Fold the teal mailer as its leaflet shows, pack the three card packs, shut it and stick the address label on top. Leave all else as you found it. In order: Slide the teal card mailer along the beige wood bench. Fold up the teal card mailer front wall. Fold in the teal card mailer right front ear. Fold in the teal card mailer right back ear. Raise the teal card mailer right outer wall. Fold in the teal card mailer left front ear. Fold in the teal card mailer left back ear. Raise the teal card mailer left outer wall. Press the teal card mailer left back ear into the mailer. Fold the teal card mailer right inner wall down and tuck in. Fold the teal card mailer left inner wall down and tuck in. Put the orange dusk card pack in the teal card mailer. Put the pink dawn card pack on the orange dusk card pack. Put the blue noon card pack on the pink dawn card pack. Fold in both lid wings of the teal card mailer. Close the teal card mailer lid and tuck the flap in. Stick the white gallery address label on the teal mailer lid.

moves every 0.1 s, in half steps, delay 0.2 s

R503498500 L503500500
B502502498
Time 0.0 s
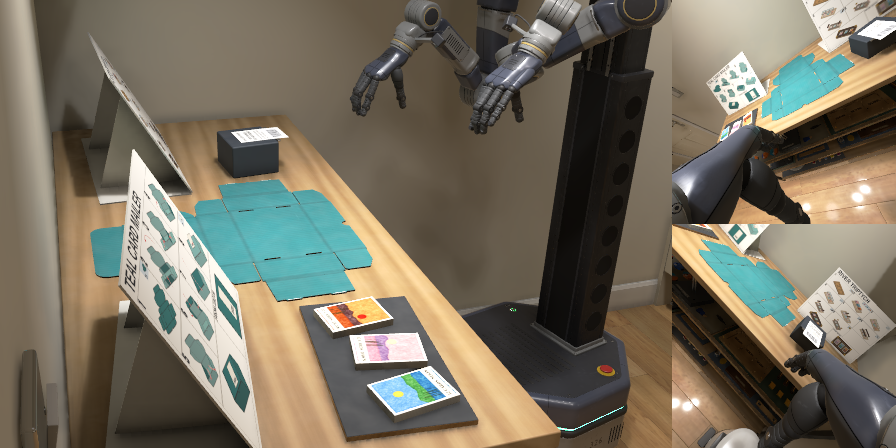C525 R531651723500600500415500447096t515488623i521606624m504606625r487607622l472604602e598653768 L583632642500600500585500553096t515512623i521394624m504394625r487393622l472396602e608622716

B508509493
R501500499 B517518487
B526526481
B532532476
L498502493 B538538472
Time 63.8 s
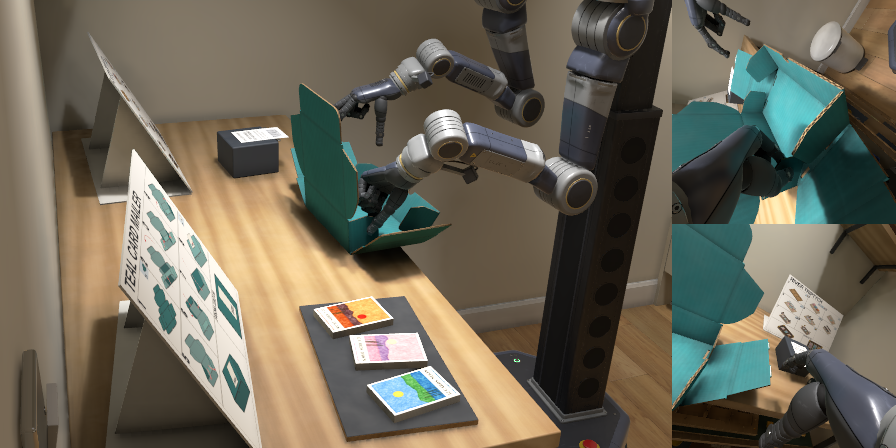C525 R514655685471595490405470496095t515491624i524602625m506602626r490540566l479539559e614650729 L519670596457585470537486408000t517456623i516445626m506455563r490458556l478459551e611653610

hold
hold
R501498499
hold
R501500499 Lt501472485r500499499
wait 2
R496522499500496500500
R490542499500490500500
R487550502500488500500
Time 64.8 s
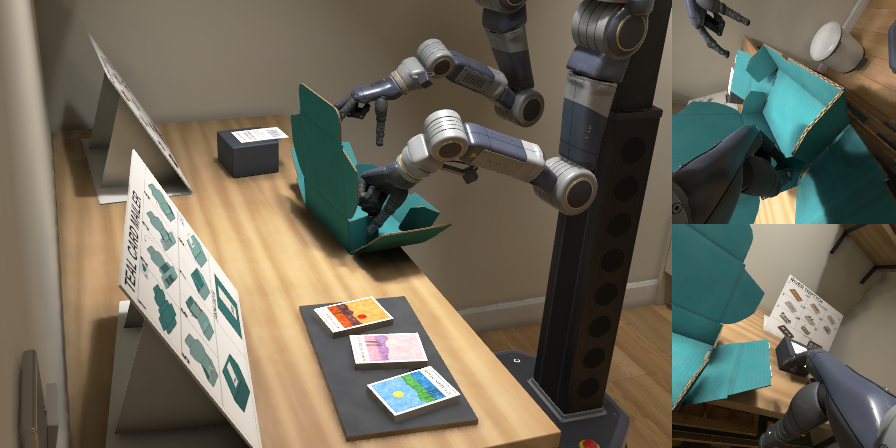C525 R514655685471595489405470496095t515491624i524602625m506602626r490540566l479539559e614650729 L519670596457585470537486408000t516456623i516445626m506455563r490457556l478459551e611653610

R490544496500490503500
R506522478499498510500
R525498458497504519500
R534486450496508526500
R537484450494512527500e520486520
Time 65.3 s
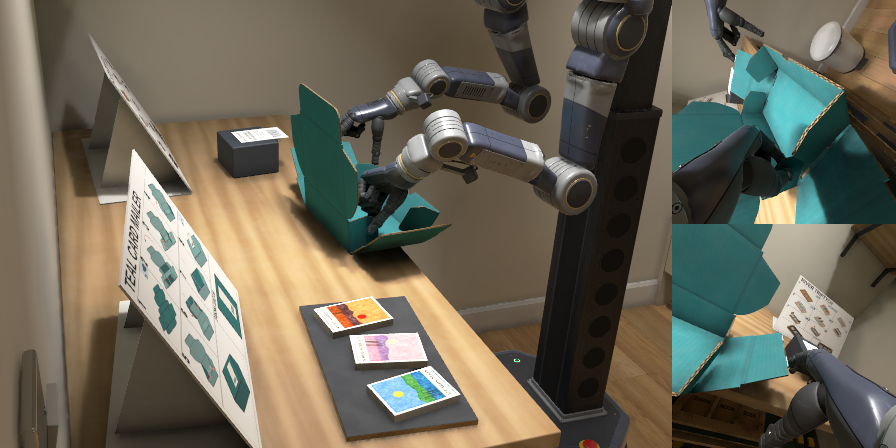C525 R513665682467593487407465490096t515491624i523602625m506602626r490540566l479539559e618648731 L519670596457585470537486408000t516456623i516445626m506455563r490457556l478459551e611653610

R538488448496516526500
R538492448496520523500
R528496450494524519500
R517496454494526516500
R508498459495522512500i501500501
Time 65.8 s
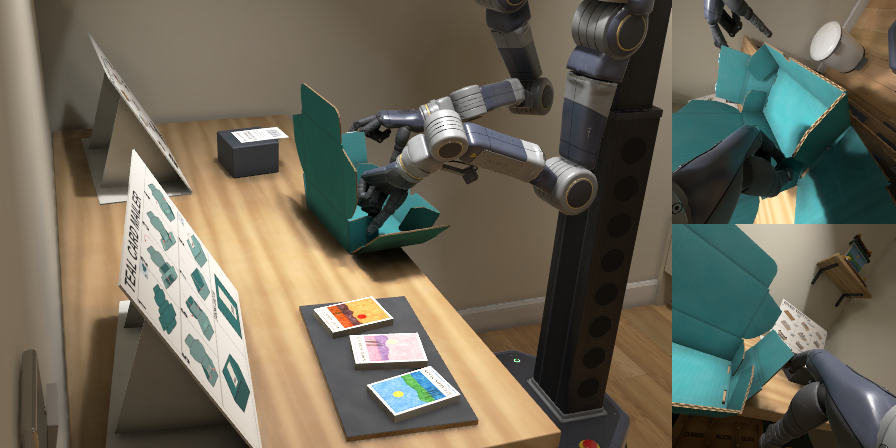C525 R523662668445583490417445505096t515491624i523602625m506602626r490540566l479539559e621646735 L519670596457585470537486408000t516456623i516445626m506455563r490457556l478459551e611653610

R499498462496512504500
R490496472497494497500
R482494481500478492500
R482492484505470491500
R485492484508470494500
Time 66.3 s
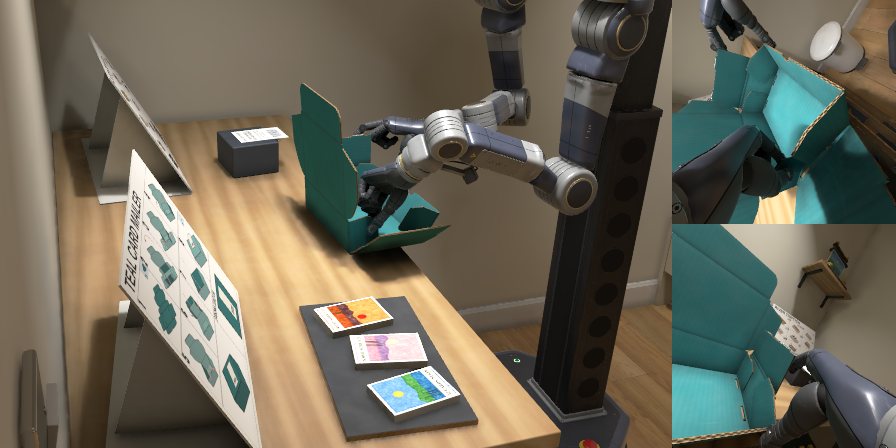C525 R523661658440579491421441514095t515491624i524601626m506602626r490540566l479539559e608651729 L519670596457585470537486408000t516456623i516445626m506455563r490457556l478459551e611653610

R491494489504482498500
R497496497500494500500i500502499
R500500500t501501500i500503499
hold
Ri501504498
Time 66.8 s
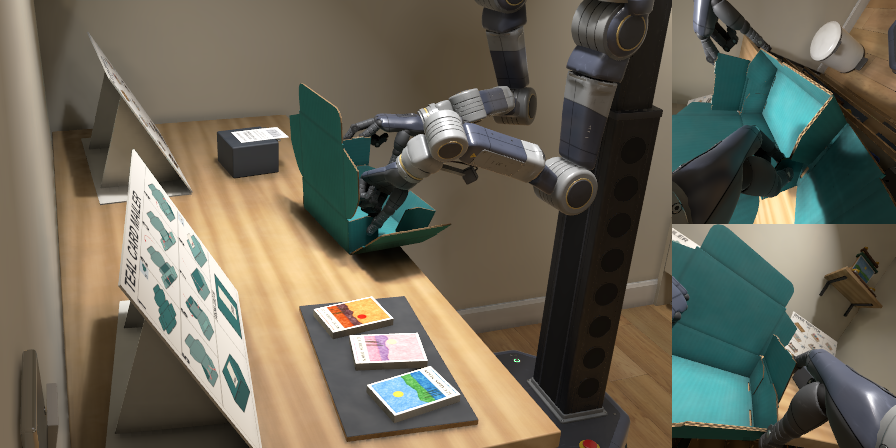C525 R520659655445582484417444498095t515491624i524600626m506602626r490540566l479539559e611650729 L519670596457585470537486408000t516456623i516445626m506455563r490457556l478459551e611653610

hold
Ri501503498
R503498497504496504500t500510501i500505499m500492500 L503516500
R505496491509492514500t500514501i500504499m500489500 L509528502
R505496488512486516500t500501500m500489500 L511530502
R502496489510480509500t500495500m500489500
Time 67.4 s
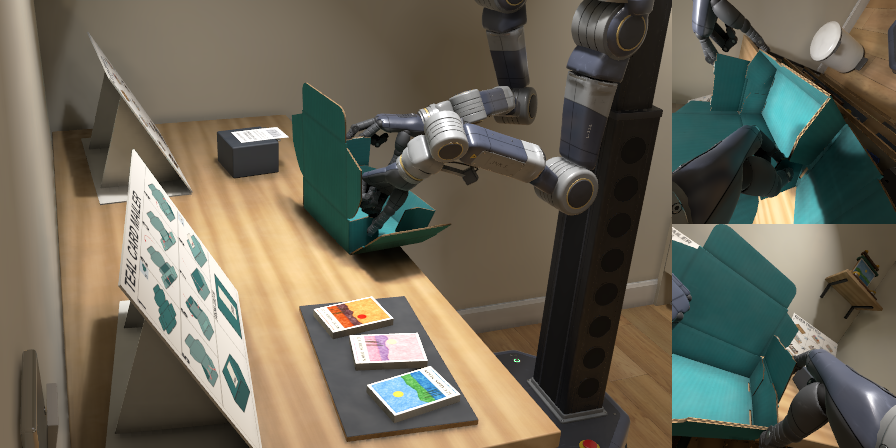C525 R520659655443581485419442495089t515496625i524603625m506598626r490540566l479539559e611650730 L520671596457585470537487408000t516456623i516445626m506455563r490457556l478459551e612653610

R498498487509478502500m500488500 Lt504471485
R495502488508478500500t500515501i500494502m500497500r500500499l500501499
R498504487510476498500t501530500i500488503m500495499r500500497l500501498
R501504490511476497500t502538497i500483504m500492498l501500497
R502506491511480494500r500500497l501500497
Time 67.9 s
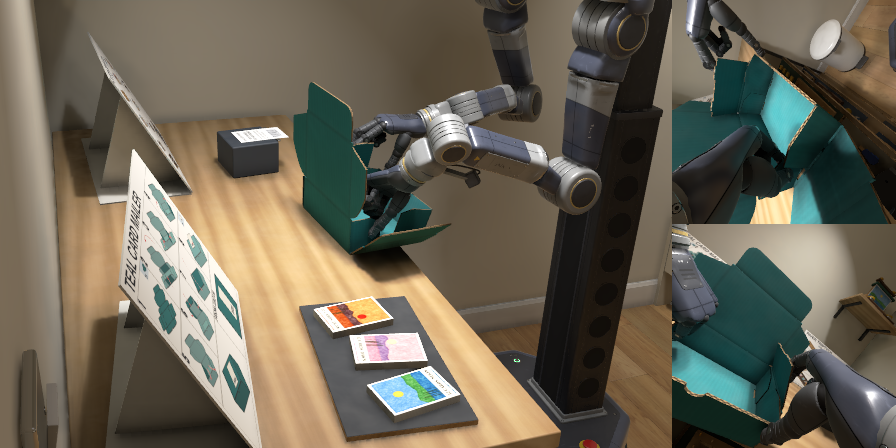C525 R520659652441579481425438475076t515502626i522602626m506583626r490540566l479539559e614649731 L520672596456585470538487408000t516457623i516445626m506455563r490457556l478459551e614653611

R504508490512480492500t501520494i501480499m500487497r500500497
R502508491516482491500t501509497m500491499r500500497l500500498
R502510491518484489500t501502499i501488498m500496500r500500497l500500498
R502512491519486488500t500494501i501497499m500502502r500501498l500501498 L504522501
R502514491520488486500t500491502i501500500m500504502l500501499
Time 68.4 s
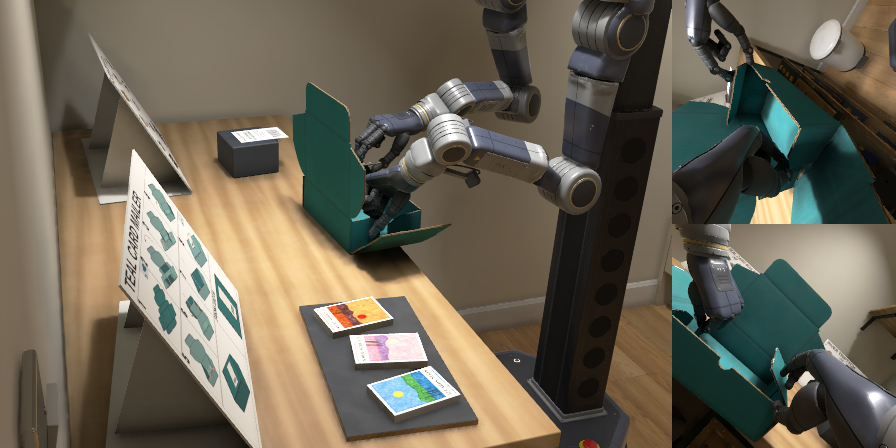C525 R521660650450584481428447454030t515531622i522584626m506568623r490540561l479539555e613649732 L520672596456585469538487408000t516457623i516445626m506455563r490457556l478459551e613653611

R502516491523492486500t500497501i501496499m500498501
R501516493526494483500t500489501i501496499m501510502r500499504l500499504
R501518493527498481500t500489501i501498500m501514503
R501516496523502483500m501516502
Rt500495500m501512502r500500502l500500502
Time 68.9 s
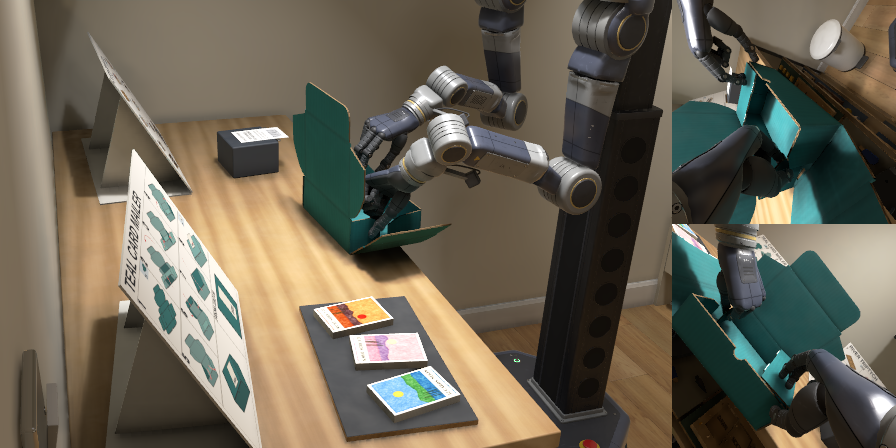C525 R522662649462592495428467439040t515521624i524579625m506572624r491540562l479539555e604652727 L520672596456585470538487408000t516457623i516445626m506455563r490457556l478459551e614653611

Rr500500502
Rm500504501l500500502
R500500500500500500500m500501501r499500502 L500500500500500500500
Rm500499500
Rm500495499r500500501
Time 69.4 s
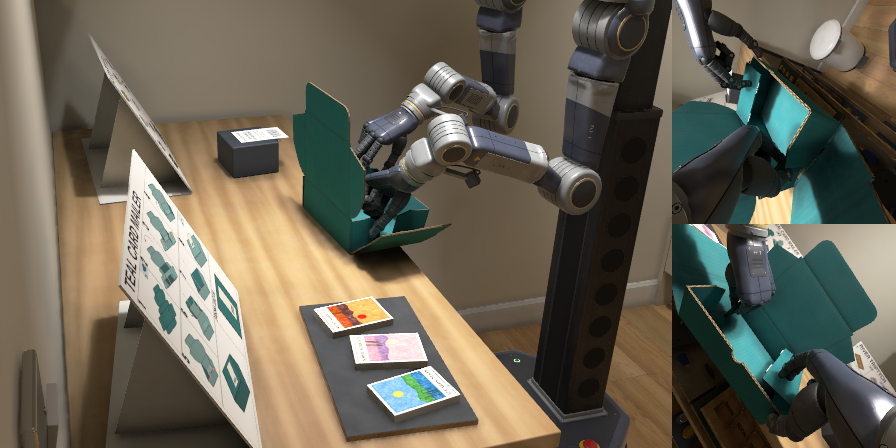C525 R522663648466594502426474438055t515514624i524581626m507587626r491540565l478539559e598653723 L520671596456584470538487408000t516457623i516445626m506455563r490457556l478459551e614653611

Rm499494499
Ri500500499
Rm500497500 L501506501
Rm500496500
hold
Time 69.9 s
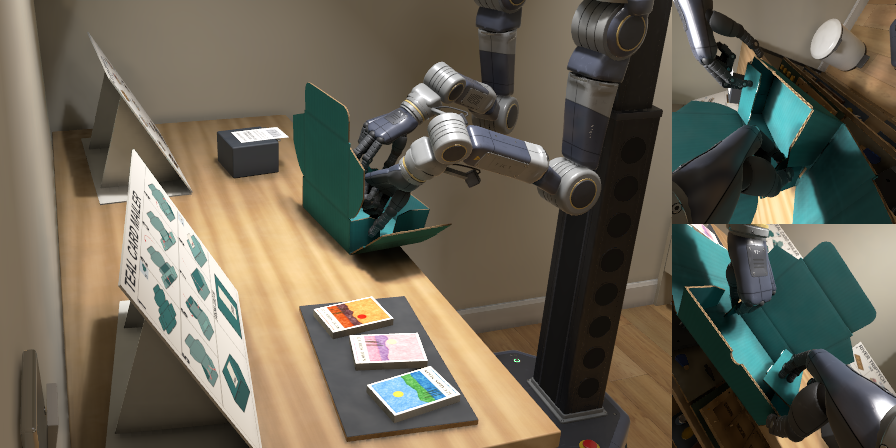C525 R522662648466594501426474437053t515513624i524580625m506583625r490540566l478539559e599653723 L520671596455584470538487408000t517457623i516445626m506455563r490457556l478459551e614653611

R499508501507502495500i500500501m500496500 L506516503501500496500
R497514503514504491500m500495500 L510528504501500493500t502471485
R496512502516502485500 L509530502500500492500
R496508502519500479500 L507528504
R496508502520500478500t500501500
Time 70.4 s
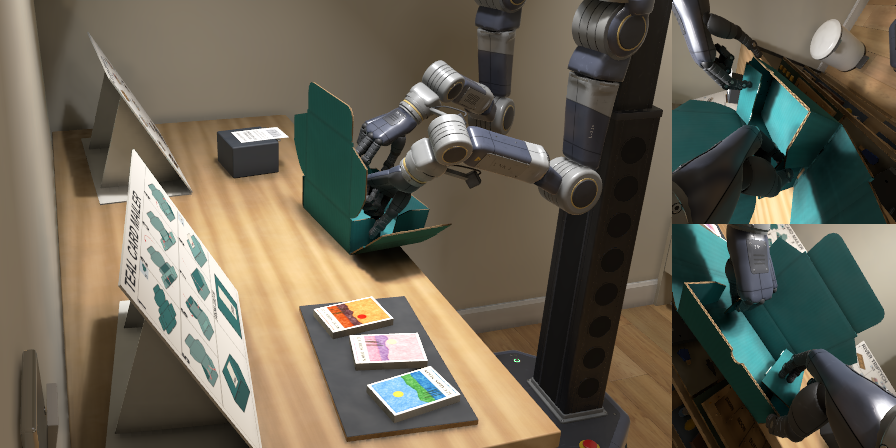C525 R522663648469595507425480437053t515513624i524580626m506582625r490540566l478539559e596653721 L521672596456584469538487409000t515457623i516445626m506455563r490457556l478459551e614653611

R496506502521498476500m501495500
R496506504521490476500m501495501 L503522503
R495504506521482476500 L500516503
R493504507520474478500 L500516503
R492506506519470479500
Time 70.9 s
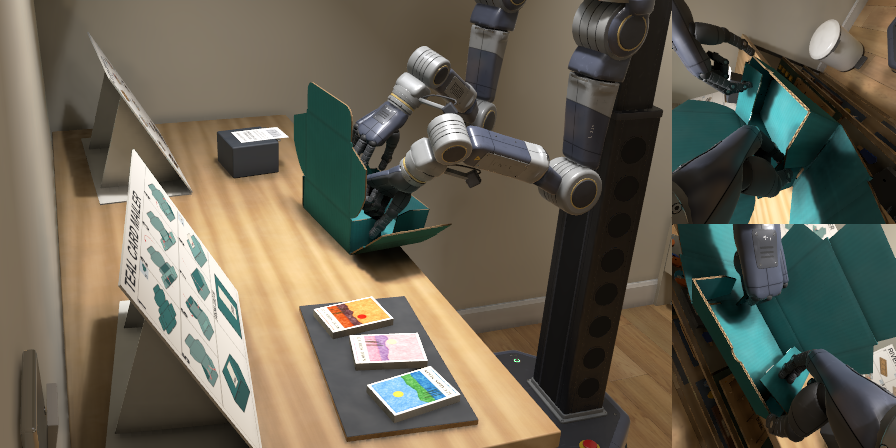C525 R521661648484596522428504431052t515513624i524580626m506580624r490540566l478539559e583653711 L521672595457585469538486409000t515457623i516445626m506455563r490457556l478459551e614653611

R489508506516468485500 L501516501
R485508505512466489500
R483508504508466494500m500502502
R480510504506464500500i500501500m500505502
R479512503504464501500m500507502
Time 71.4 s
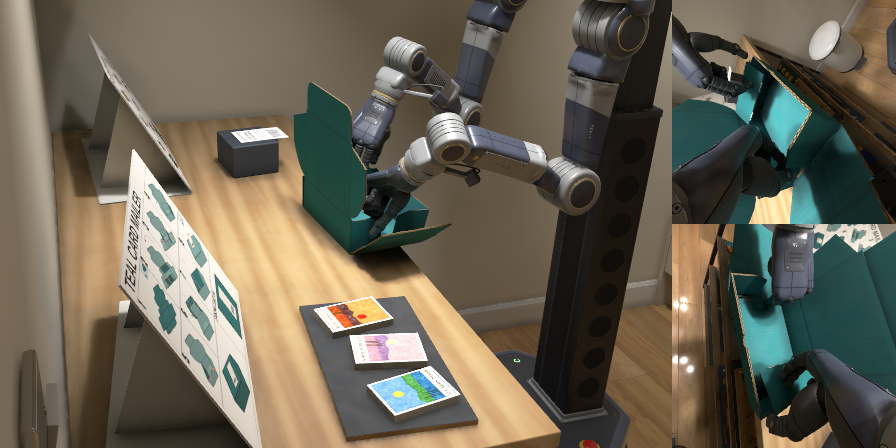C525 R519660648487594530453521414047t515513624i524579625m507573624r490540566l478539559e573650706 L521672596457585469538486409000t516457623i516445626m506455563r490457556l478459551e613653611

R478512504503464503500i500503500m500509502
R478516504503464503500i499504500m500509502
R475520504504464504500i499504500
R475524504503466505500i499505500m500506501
R476530506505468507500
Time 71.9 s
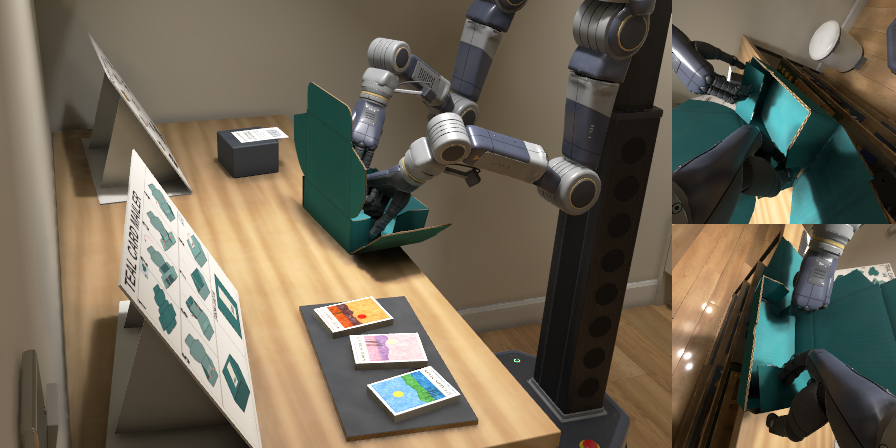C525 R514661647474593524486521403050t515514624i524578625m507580626r490540566l478539559e570650706 L521672595457585469538486409000t515457623i516445626m506455563r490457556l478459551e613653611

R482528508505478507500i500506501m500500499
R485526511506492503500i499507502m500497499
Ri500508502m500496499
Ri500509503
Rt500498500i500510503m499500500
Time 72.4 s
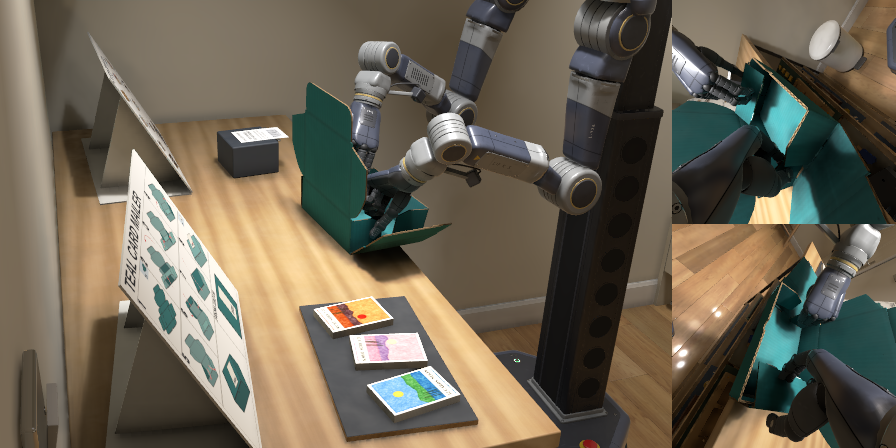C525 R511662646465592516507520402051t515514624i523577624m507582626r490540566l478539559e569650708 L521672595457585469538486409000t515457623i516445626m506455563r490457556l478459551e613653611

R491518510t500490500i500520501m500509500
R496506510507508501500t500487500i500525499m500513500
R502496510506516500500i500522497
R509486508501526499500i500507499
R512486508497534497500i501493501m500503500
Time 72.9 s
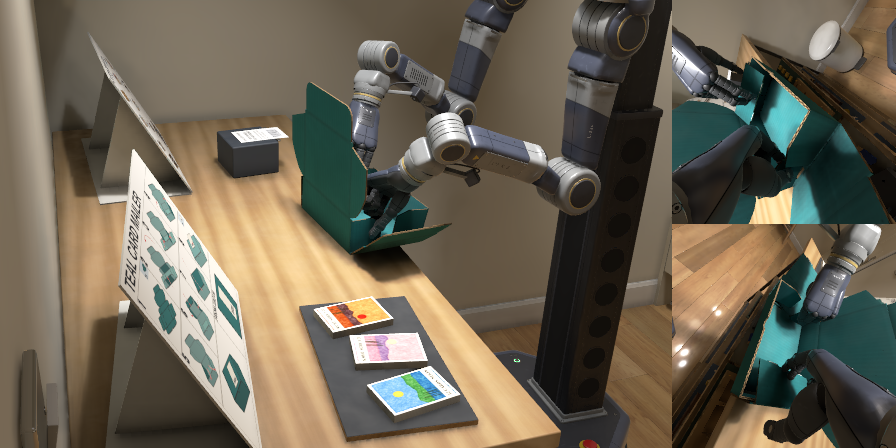C525 R511662648466592518503521402076t515504624i523600625m506590625r490540566l478539559e569650708 L520672596458585469538486408000t516457623i516445626m506455563r490457556l478459551e613653611

R515492511494536497500i501489501
R515496511491534498500
R515500511491534498500i500495500m500499500
R514504505490536499500
R516504501490536499500
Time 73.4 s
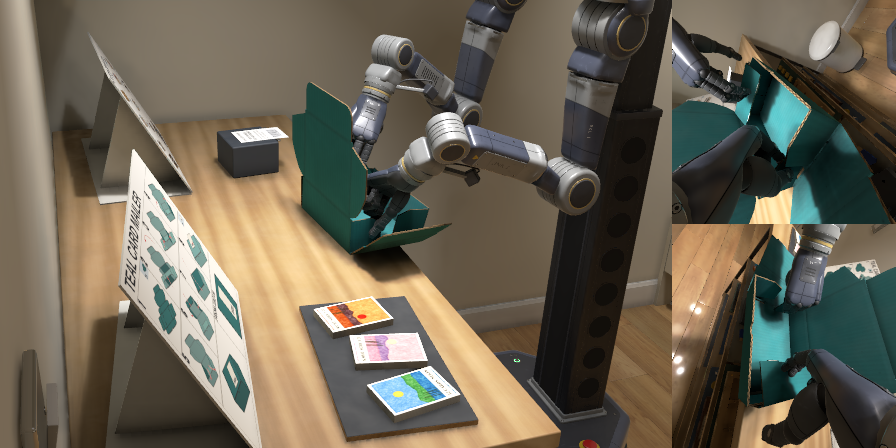C525 R515659650475594522473515405079t515500624i524594625m506594625r490540566l478539559e573651708 L520672596458585469538486408000t516457623i516445626m506455563r490457556l478459551e613653611

R514506499489534501500i500498501
R513508498486534504500i500499500
R513508498485534508500i500501500
R513508498485532511500m500498500
R513510498484528515500
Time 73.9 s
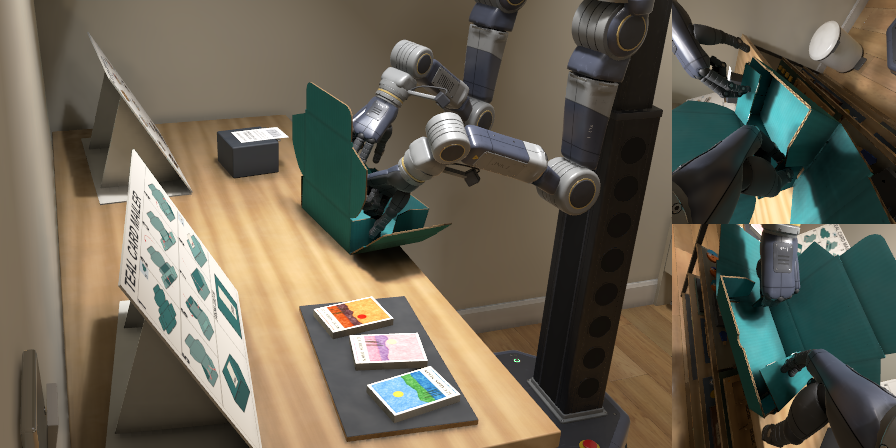C525 R519660650481597518443504418078t515500624i524592625m507595625r490540566l478539559e581653711 L520672596458585469538486408000t516457623i516445626m506455563r490457556l478459551e613653611

R513512498481524518500
R510512498485518516500m500497500
R504510498491510510500
R501506499495506506500
hold
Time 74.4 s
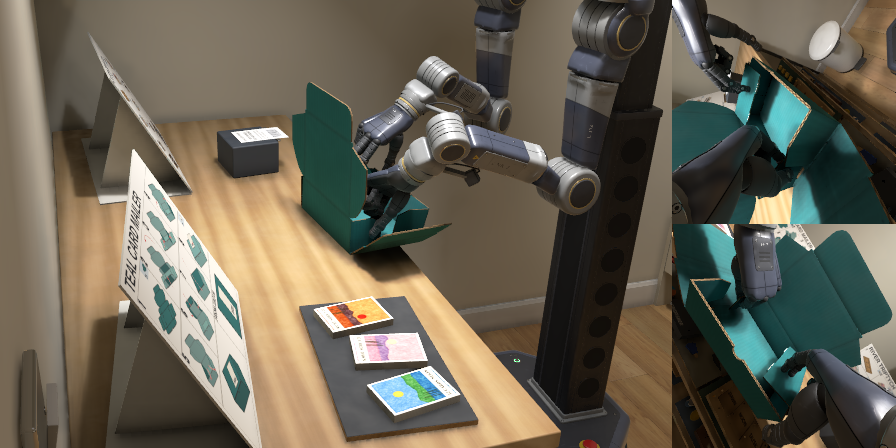C525 R521663649470595508427483434078t515500624i524593625m507594625r490540566l478539559e593654719 L520672596458585469538486409000t516457623i516445626m506455563r490457556l478459551e613653611

Rm499498501
hold
hold
R497504500500502500500t500502500i500498500m500497500 L503520503
R496504499499502501500t500511500i500490500m500490500 L504522501
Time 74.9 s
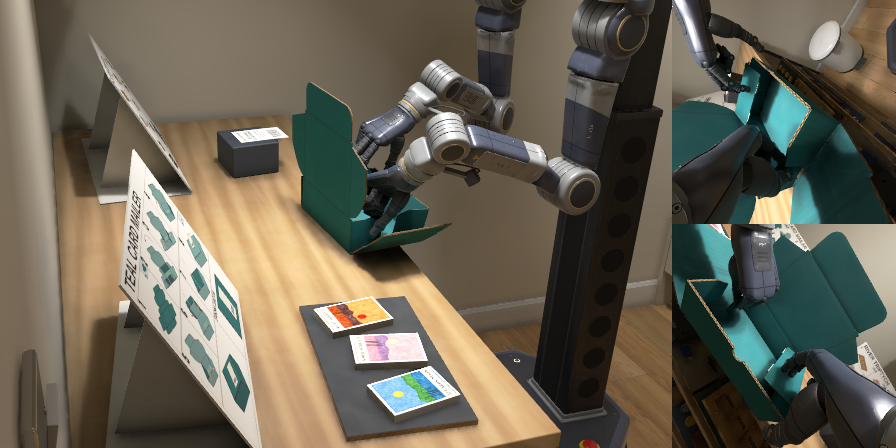C525 R522663649468595507426480436078t515500624i524593625m506594625r490540566l478539559e595654721 L520672596458585469538486409000t516457623i516445626m506455563r490457556l478459551e613653611

R496504499499500501500t500513500i500488500m500488500 L506522503
R494504500499498501500t500503500i500499500m500498500
R494504500499496501500t500512499i499495500m500491499r500500498l501500499 L504524504
R494504500499496501500t501524497i499489499m500486498r500500497l501500497
R494504500496494502500t502534493i499482498m500481497
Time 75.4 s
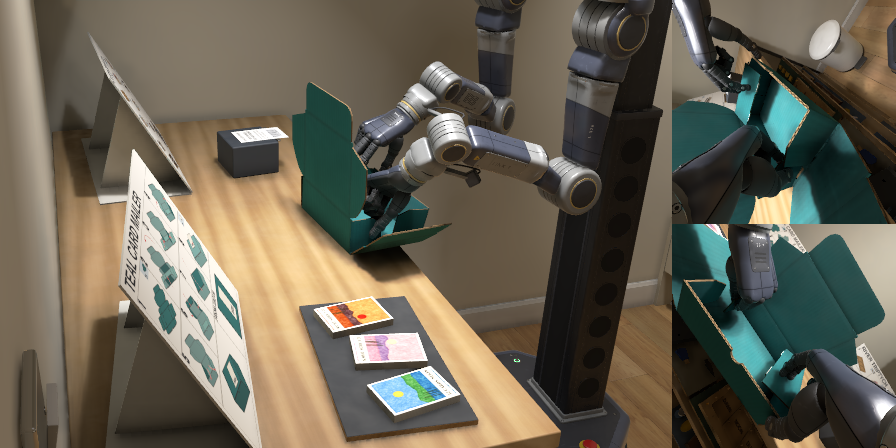C525 R520663648466594505427477435062t515510624i524585625m506588625r490540566l478539559e596654721 L521672596457585469538486409000t515457623i516445626m506455563r490457556l478459551e614653611

R494504500496494502500t502524495i499489499m499486498r500500497l501500497
R494502500497494503500i500490499m499487498r500500497
R491502498497494503500t501506499i500496500m500492500r500500497l501500498 L503522503503502494500
R491502498496494502500t500502500i501498500m500495501r500500497l500500498
Rt500500501i501501500l500500498
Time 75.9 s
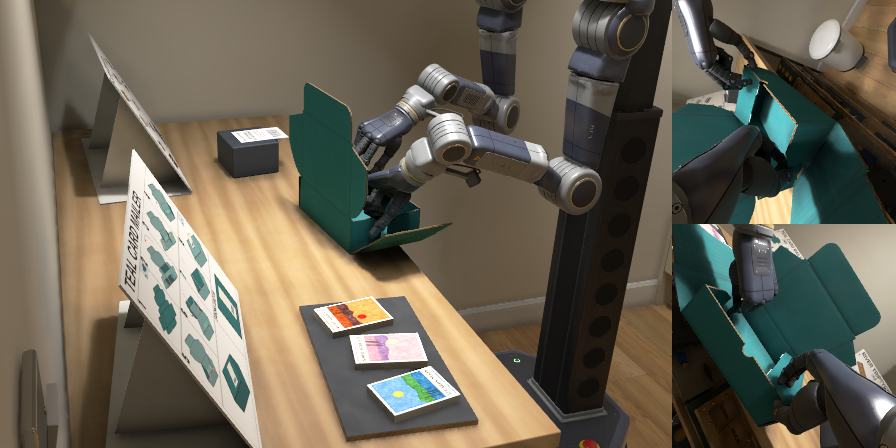C525 R520663648463593501432473432023t516531622i523567624m506571623r490540561l479539555e599653723 L521672596457585469538486409000t515457624i516445626m506455563r490457556l478459551e614653611

R497504497500498500500t500499501i501503501m500500501r500501498l500501498
Rt500498501i500503501m500501501
Rt500498500i500503501m500502501r499502500l500501500
Rt501500500i500499500m500500501r499501501l500500502
Rt500501500i500499500m500501501r500500503l500500503
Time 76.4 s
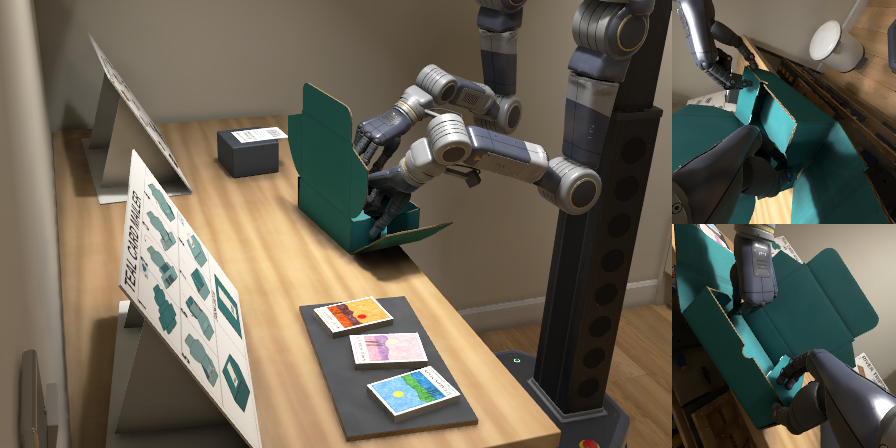C525 R519663648462593498434472431026t515527624i523569625m506568624r491540558l479540553e600653723 L521672596457585470538486408000t515457623i516445626m506455563r490457556l478459551e613653611

Rt500500501r500500503
Rr500500503l500499502
R497506497505498494500i500501500r500500502l500499502
R498510496511498488500r500500502
R500512494513500485500t500500499l501500502
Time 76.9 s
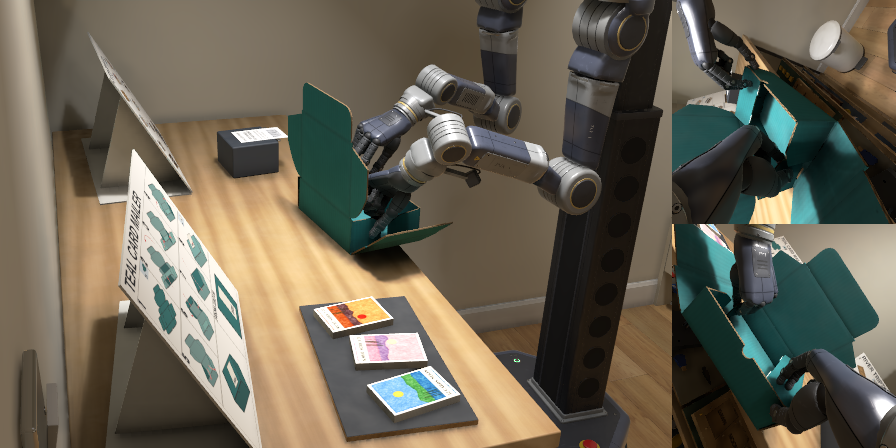C525 R519663648462593499434472430027t515526625i523568625m506568624r490541562l478540556e599653723 L521672596457585470538486408000t515457623i516445626m506455563r490457556l478459551e613653611

R501512496515500486500r500500501
R501512496515498486500
R501510496512498487500r500499501
R500508497508500491500
Rt500501500
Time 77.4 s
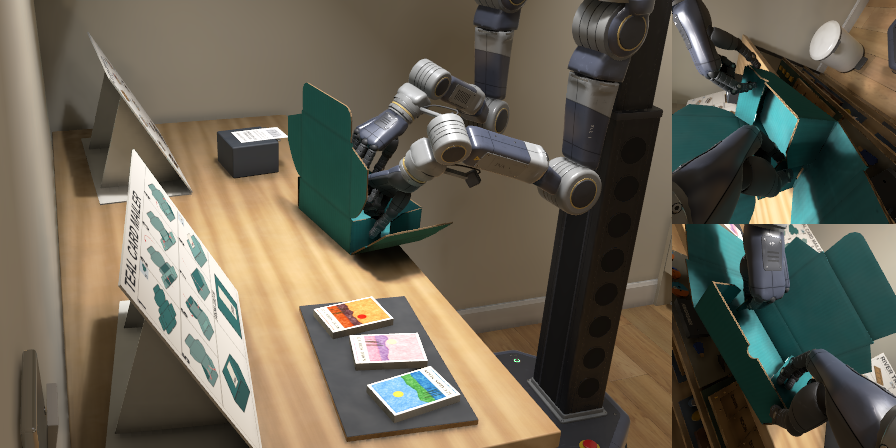C525 R520665647473596510432488427029t515525624i524569625m506569624r490541564l479539558e591654718 L521672596457585470538487408000t515457623i516445626m506455563r490457556l478459551e613653611

hold
hold
hold
R500500500500500500500
hold
hold
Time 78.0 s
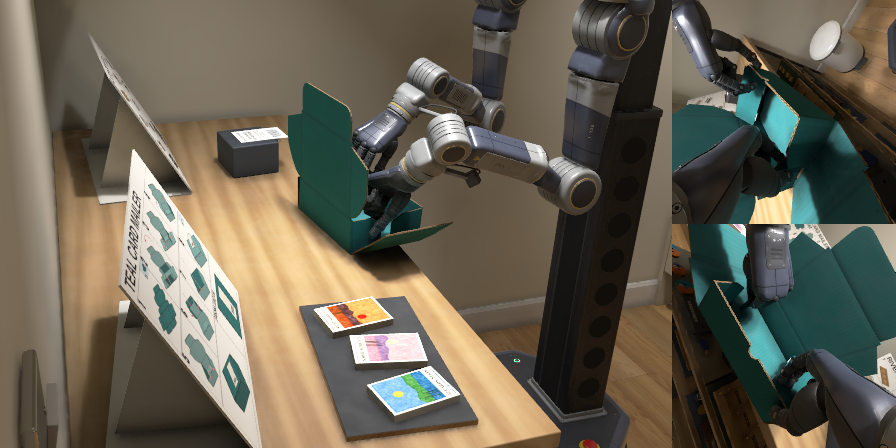C525 R520665647475596512432492427030t515524624i524569625m506569624r490540565l479539558e589654716 L521672596457585470538487408000t515457623i516445626m506455563r490457556l478459551e613653611

hold
R500500500
hold
hold
hold
Rt500501500m500500501
